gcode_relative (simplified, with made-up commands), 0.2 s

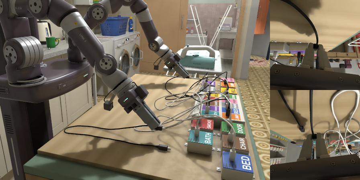R 555 -239 67, 70 -5 -71, -5 99 -12, 12. L 572 368 62, 72 6 -70, 4 99 13, 12. Base. Camera 701 -860 390, -30 90 -32, 95 32 0

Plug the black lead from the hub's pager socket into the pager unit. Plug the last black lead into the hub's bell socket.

T1 G91 G1 X-1.9 Y16.9 Z42.0 A-12.1 B3.5 C7.6 S0.0
T2 G91 G1 X-1.6 Y1.8 Z36.8 A14.1 B1.0 C-8.2 S0.0
